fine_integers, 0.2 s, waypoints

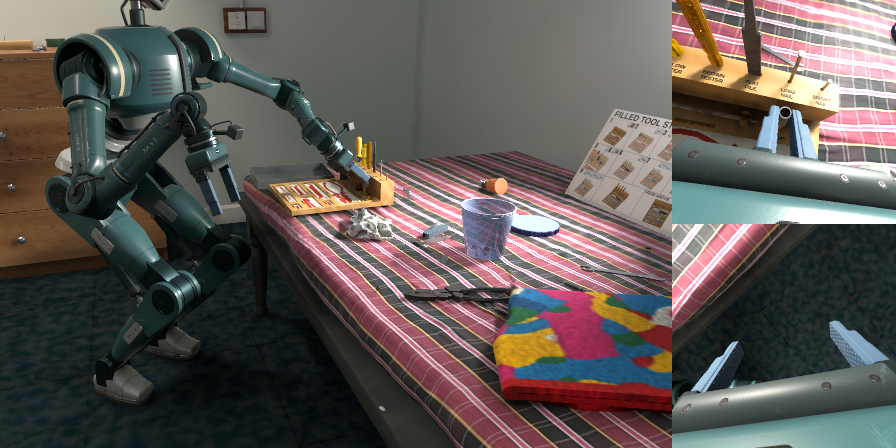R 454 -316 178, 34 0 -94, 22 -97 8, 110. L 554 304 84, 56 47 -68, 64 -76 1, 15. Base. Camera 1107 -1369 575, -34 88 -34, 93 36 0
45364,-31567,17810,30348,3539,5358,11000,55374,30417,8439,-24985,-9176,-10867,1452,0,0,0

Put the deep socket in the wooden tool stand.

45363,-31568,17808,30347,3540,5358,11000,55339,30377,8084,-24957,-9157,-10896,49,18,-18,-1
